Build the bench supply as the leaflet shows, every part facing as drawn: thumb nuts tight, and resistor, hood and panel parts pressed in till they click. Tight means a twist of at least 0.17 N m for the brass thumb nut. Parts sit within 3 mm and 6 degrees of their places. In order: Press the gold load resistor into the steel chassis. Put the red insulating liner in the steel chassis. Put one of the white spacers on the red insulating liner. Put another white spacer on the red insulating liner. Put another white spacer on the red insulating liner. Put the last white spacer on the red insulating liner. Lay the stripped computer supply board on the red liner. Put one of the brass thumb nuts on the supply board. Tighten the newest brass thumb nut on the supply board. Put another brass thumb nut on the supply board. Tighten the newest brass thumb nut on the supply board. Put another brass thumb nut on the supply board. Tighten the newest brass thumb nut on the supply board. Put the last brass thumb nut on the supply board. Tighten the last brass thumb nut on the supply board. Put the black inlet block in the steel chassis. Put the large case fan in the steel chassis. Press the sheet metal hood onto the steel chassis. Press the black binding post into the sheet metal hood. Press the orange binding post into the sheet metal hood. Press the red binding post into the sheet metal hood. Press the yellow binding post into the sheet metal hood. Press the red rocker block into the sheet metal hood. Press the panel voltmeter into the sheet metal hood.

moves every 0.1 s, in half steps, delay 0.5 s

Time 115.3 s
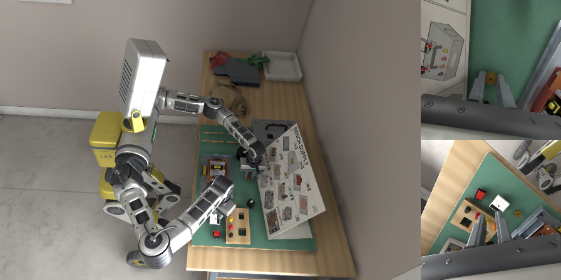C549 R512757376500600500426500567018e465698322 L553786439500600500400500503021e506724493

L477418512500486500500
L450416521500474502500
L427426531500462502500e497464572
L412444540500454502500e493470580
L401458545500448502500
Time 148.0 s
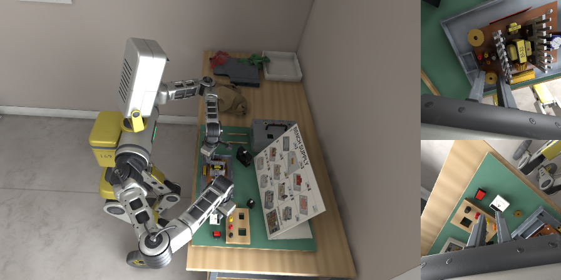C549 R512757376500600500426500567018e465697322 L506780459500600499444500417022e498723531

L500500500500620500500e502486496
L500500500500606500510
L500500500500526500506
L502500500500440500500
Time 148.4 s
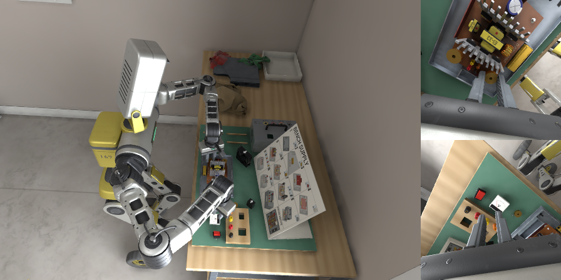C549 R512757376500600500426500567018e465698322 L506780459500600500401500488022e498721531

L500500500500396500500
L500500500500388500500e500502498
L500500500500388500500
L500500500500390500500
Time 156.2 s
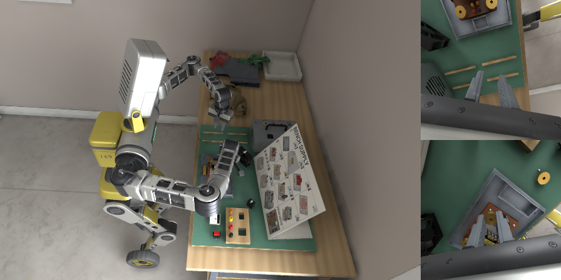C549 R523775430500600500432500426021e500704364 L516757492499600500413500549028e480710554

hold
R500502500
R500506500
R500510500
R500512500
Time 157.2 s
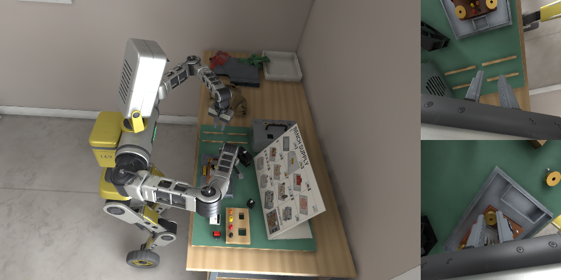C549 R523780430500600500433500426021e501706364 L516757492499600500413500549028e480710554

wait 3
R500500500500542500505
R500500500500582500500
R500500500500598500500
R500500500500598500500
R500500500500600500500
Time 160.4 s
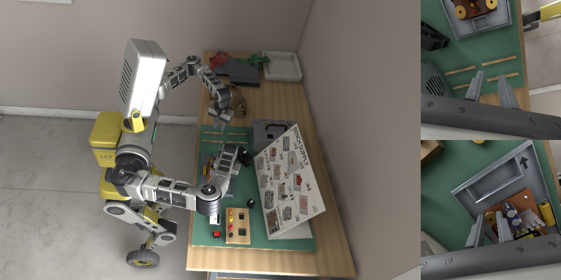C549 R523780430500600500413500549029e501704365 L516757492500600500413500549028e480710554

R500500500500380500500
R500500500500380500500e500500500
R500500500500396500489
R500500500500478500500
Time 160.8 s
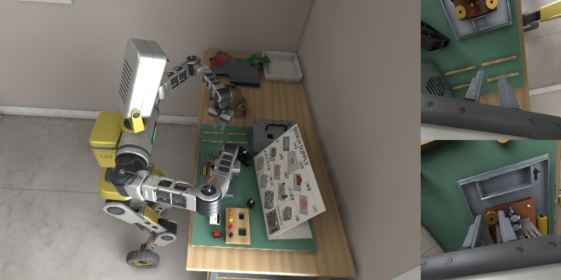C549 R523780430500600500401500485028e501706364 L516757492499600500413500549028e480710554

R500500500500568500500
R500500498500612500500
R500500500500620500500
R500500500500620500494e500490502
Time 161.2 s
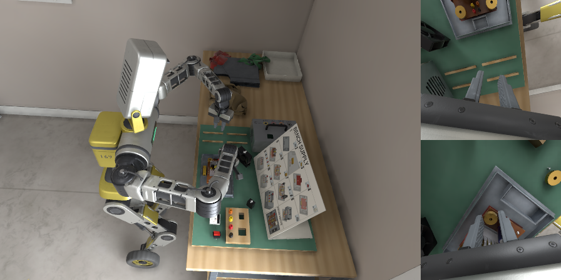C549 R523780430500600500446500416026e501707364 L516757492499600500413500549028e480710554

R500500500500620500500
R500500500500622500500
R500500498500606500510
R500500500500522500507
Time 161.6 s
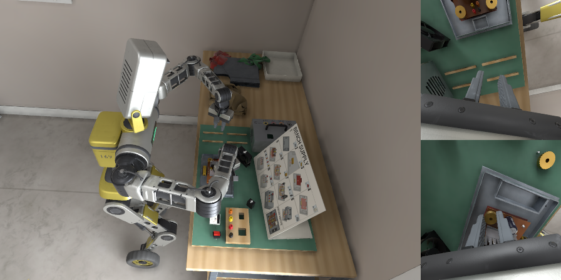C549 R523780430500600500406500467021e501707364 L516757492499600500413500549028e480710554

R500500500500432500500
R500500500500388500500e500502500
R500500500500380500500
R500500500500378500500
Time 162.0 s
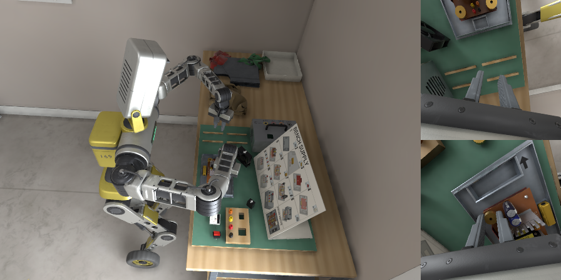C549 R523780430500600500413500549030e501705365 L516757492499600500413500549028e480710554

R500500500500378500500
R500500500500380500500
R500500500500396500488e500500500
R500500500500478500500
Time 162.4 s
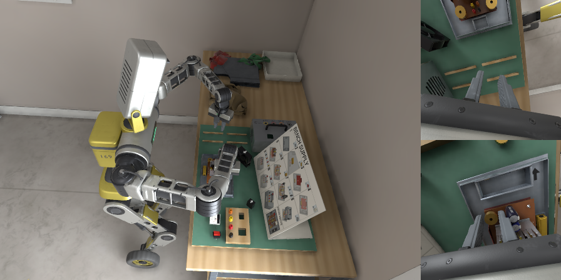C549 R523780430500600500401500485028e501706364 L516758492499600500413500549028e480710554

R500500500500568500500
R500500500500612500500
R500500500500620500494
R500500500500622500500e500492502
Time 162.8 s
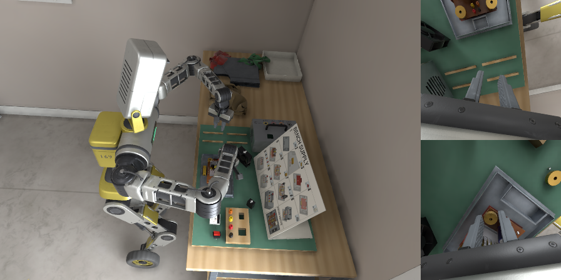C549 R523780430500600501446501416022e501707364 L516757492499600500413500549028e480710554

R500500500500622500500
R500500500500620500500
R500500500502604500510
R502500500500522500506e500494502
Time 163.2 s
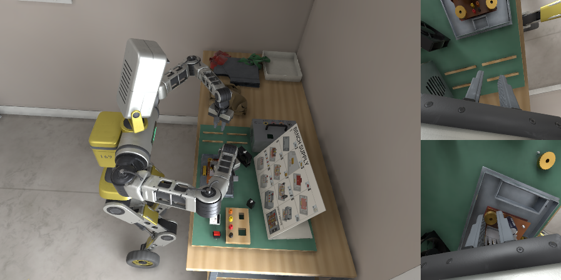C549 R523780430500600500406501467022e501707364 L516757492499600500413500549028e480710554

R500500500500432500500
R500500500500388500500
R500500498500380500500
R500500500500380500500
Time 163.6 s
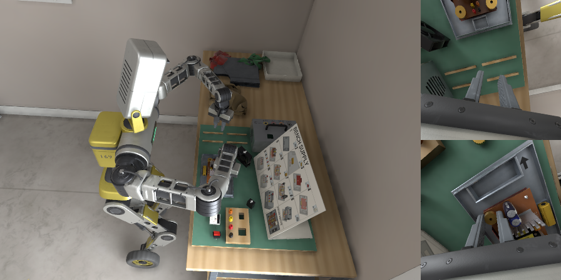C549 R523780430501600500413500549032e501706364 L516757492499600500413500549028e480710554

R500500502500378500500e502502504
R500500500498378500500
R500500500500396500489
R500500500500476500500
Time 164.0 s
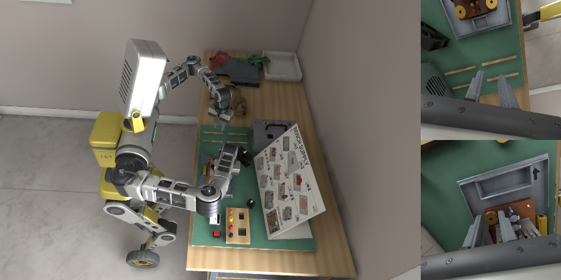C549 R523780430500600500401500485028e500706364 L516757492499600500413500549028e480710554

R500500500500560500500
R500500500500602500500
R500500500500612500493e500490502
R500500500500612500504
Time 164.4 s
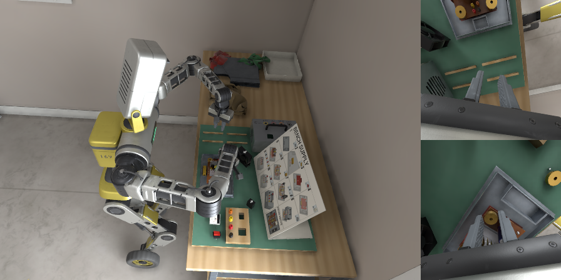C549 R523780430500600500446500416022e501707364 L516757492500600500413500549028e480710554

R500500500500612500500
R500500500500612500500
R500500500500604500500
R500500500500564500500
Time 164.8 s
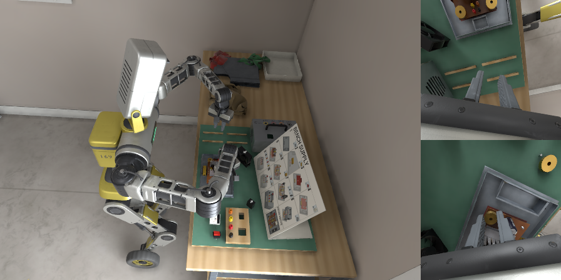C549 R523780430500600500408500461022e501706364 L516757492499600500413500549028e480710554

R502500500500524500500
hold
hold
R502500500500454500510
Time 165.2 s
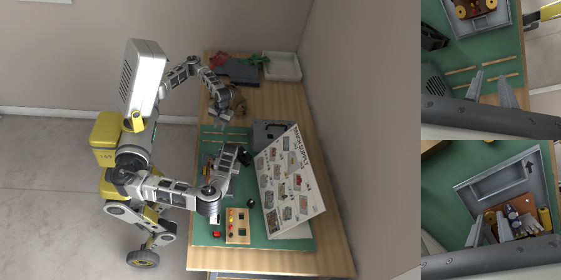C549 R523780430500600500408500540022e501706365 L516757492499600500413500549028e480710554

R502500500500408500506e498498496
R500500500500390500500
R500500500500388500500
R500500500500388500500
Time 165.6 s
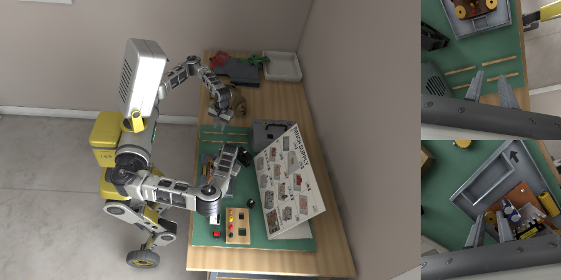C549 R523780430500600500413500550022e501706365 L516757492499600500413500549028e480710554

R500500500500388500500
R500500500500388500500
R500500500500404500488
R500500500500484500500e500492502
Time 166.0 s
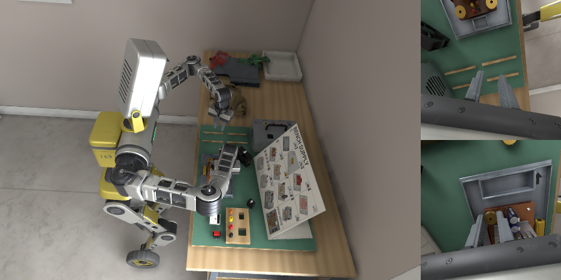C549 R523780430500600500402500478028e501706364 L516757492499600500413500549028e480710554

R500500500500570500500
R500500500500612500500
R500500500500620500493
R500500500500622500504
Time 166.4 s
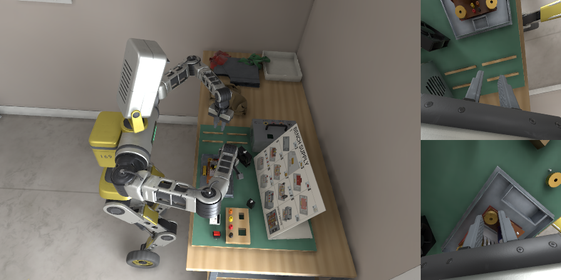C549 R523780430500600500447500415022e501708364 L516757492499600500413500549028e480710554

R500500500500622500500
R500500500500620500500e500488504
R502500500500604500510
R502500500500522500506
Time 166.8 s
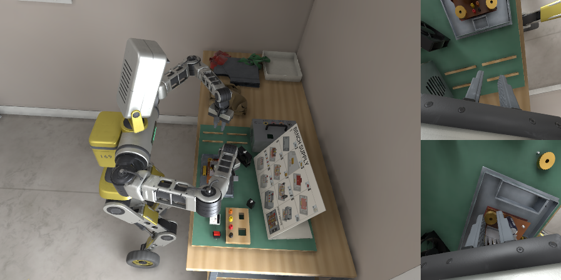C549 R523780430500600500406500467022e501706364 L516757492499600500413500549028e480710554

R500500500500432500500
R498500500500388500500
R498500500500380500500
R500500500500380500500
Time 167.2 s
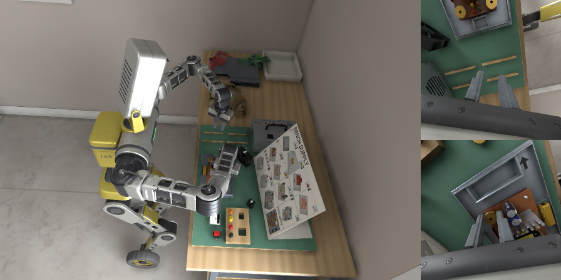C549 R523780430500600500413500549032e501705365 L516757492499600500413500549028e480710554

R500500500500378500500
R500500500500378500500e500500500
R500500500500396500489
R500500500500480500500
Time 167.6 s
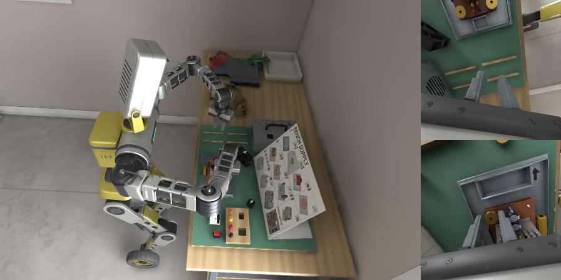C549 R523780430500600500401500485028e501706364 L516757492499600500413500549028e480710554

R500500500500568500500
R500500500500612500500
R500500500500620500500
R500500500500620500495e500492502
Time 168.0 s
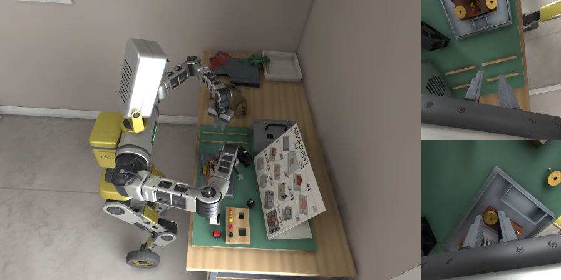C549 R523780430500600500446500416026e501707364 L516757492499600500413500549028e480710554

R500500500500620500500
R500500500500622500500
R500500500500606500510e500492502
R502500500500522500507
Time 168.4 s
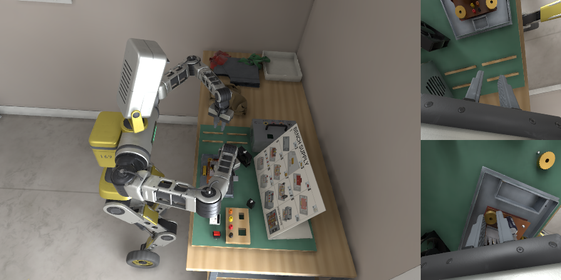C549 R523780430500600500406500467021e501707364 L516757492499600500413500549028e480710554

R502500500500432500500
R500502500500388500500
R498500500500380500500
R500500500500378500500
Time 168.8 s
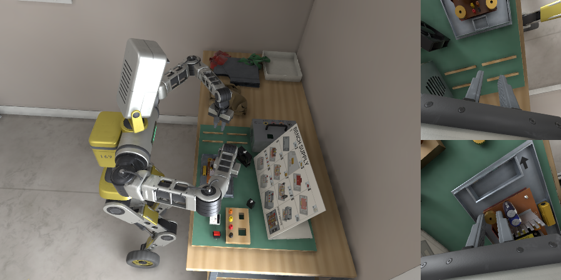C549 R523780430500600500413500549023e501705365 L516757492499600500413500549028e480710554

R500500500500378500500e500500500
R500500498500380500500
R500500500500396500489
R500500500500478500500
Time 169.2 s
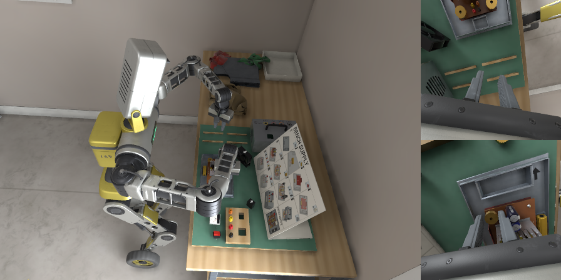C549 R523780430500600500401500485028e501707364 L516757492499600500413500549028e480710554

R500500500500568500500
R500500500500612500500
R500500500500620500495e500492502
R500500500500622500500
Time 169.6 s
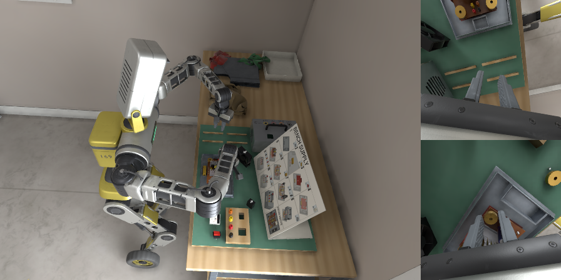C549 R523780430500600501446501416021e501707364 L516757492499600500413500549028e480710554

R500500500500622500500
R500500500500620500500e500492502
R502500500500604500510
R502500500500522500507
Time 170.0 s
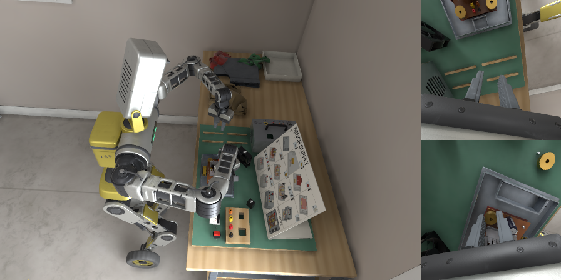C549 R523780430501600500406501467021e501707364 L516757492499600500413500549028e480710554

R500500500500432500500
R498500500500388500500
R500500500500380500500e500502500
R500500500500380500500
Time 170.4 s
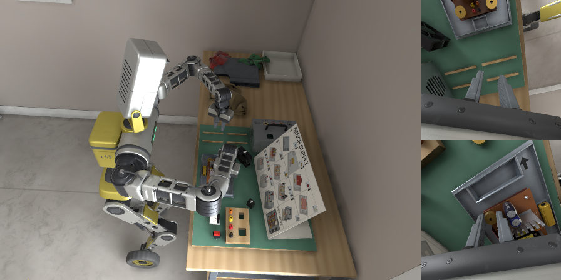C549 R523780430501600500413501549031e501705365 L516757492500600500413500549028e480710554

R500500500500378500500
R500500500500378500500
R500500500500396500489
R500500500500480500500
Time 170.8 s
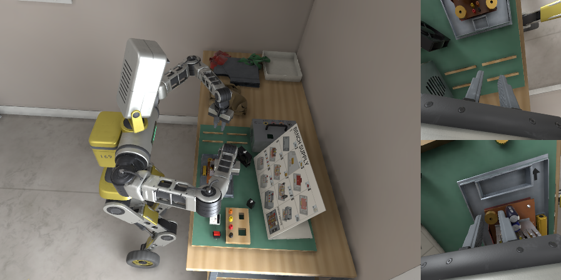C549 R523780430501600500401501485028e501706364 L516758492499600500413500549028e480710554

R500500500500568502500e501492506
R500500500500612502500
R500500500500620500494
R500500500500620500500
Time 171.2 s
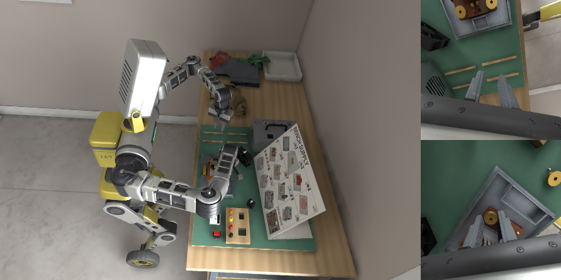C549 R523780430501600501446501416022e500708364 L516757492499600500413500549028e480710554

R500500500500620500500
R500500500500620500500
R502500500500606500510e500492502
R502500500500526500506
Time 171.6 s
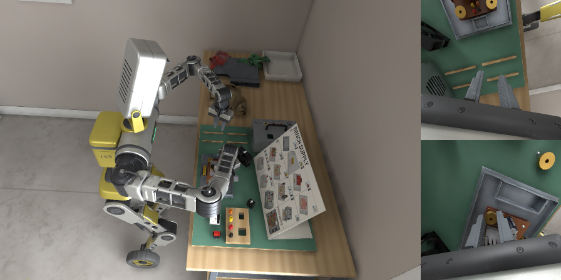C549 R523780430500600500406500467022e501706364 L516757492499600500413500549028e480710554

R500500500500440500500
R498500500500396500500
R500500500500388500500
R500500500500388500500e500502500
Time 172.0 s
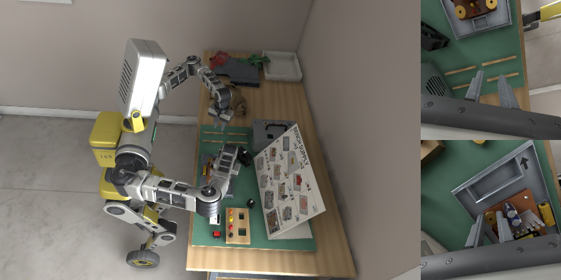C549 R523780430500600500413500549030e501706364 L516757492499600500413500549028e480710554

R500500500500390500500
R500500500500390500500
R500500500498396500500
R500500500498434500500
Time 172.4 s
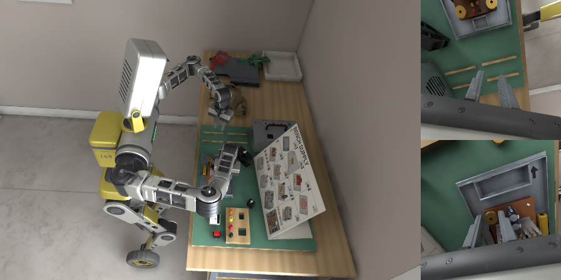C549 R523780430500600500400500491028e501707364 L516757492499600500413500549028e480710554

R500500502500476500500
hold
hold
R500500500500546500489
